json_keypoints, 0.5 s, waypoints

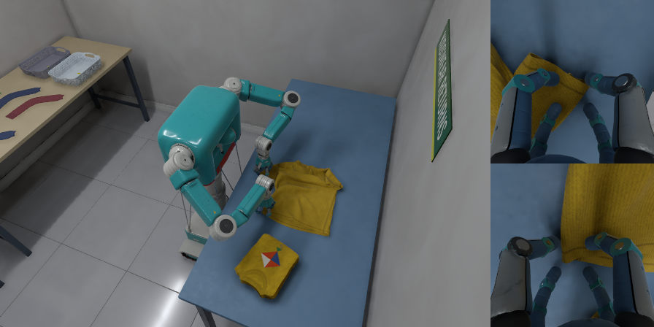R 369 -128 24, 1 0 -100, 71 -70 0, 44, tips 0 -28 123, 28 0 123, 0 28 123, -29 0 123. L 279 100 30, 0 -1 -100, -71 -70 0, 44, tips 0 29 123, 29 0 123, 0 -28 123, -29 0 123. Base. Camera 658 -967 1383, -27 60 -75, 93 37 -4
{"right": {"points": [367.8, -128.7, 144.5, 345.9, -106.0, 24.4, 391.2, -150.6, 24.5], "thumb": [0.0, -28.5, 123.1], "index": [28.4, 0.0, 122.9], "middle": [0.0, 28.5, 122.7], "ring": [-28.8, 0.0, 122.9]}, "left": {"points": [278.2, 100.4, 150.1, 256.0, 77.4, 30.2, 301.2, 122.0, 30.0], "thumb": [0.0, 28.5, 123.2], "index": [28.7, 0.0, 123.3], "middle": [0.0, -28.4, 123.3], "ring": [-28.9, 0.0, 123.1]}, "base": [0.0, 0.0, 0.000]}

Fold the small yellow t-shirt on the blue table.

{"right": {"points": [366.3, -129.9, 133.8, 344.4, -107.2, 13.8, 389.7, -151.7, 13.9], "thumb": [0.0, -28.6, 123.1], "index": [29.1, 0.0, 122.8], "middle": [0.0, 29.2, 122.5], "ring": [-29.2, 0.0, 122.7]}, "left": {"points": [278.0, 99.6, 140.2, 255.3, 77.5, 20.2, 300.4, 122.0, 20.2], "thumb": [0.0, 28.1, 123.1], "index": [29.4, 0.0, 123.5], "middle": [0.0, -29.1, 123.4], "ring": [-28.7, 0.0, 123.0]}, "base": [0.1, 0.0, 0.000]}
